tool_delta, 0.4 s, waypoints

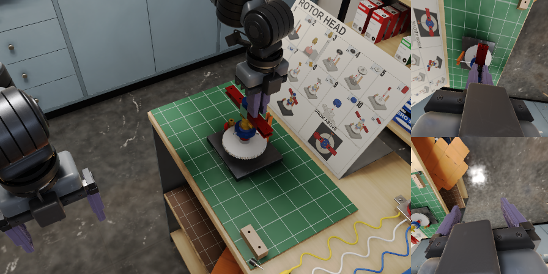R -209 492 263, 0 100 0, -88 0 -48, 94. L 110 571 585, 0 100 0, -88 0 -47, 11. Base. Camera 1619, 0 75 66, 100 0 0

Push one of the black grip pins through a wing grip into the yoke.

R500500500 L500500509500500500489 B500500500
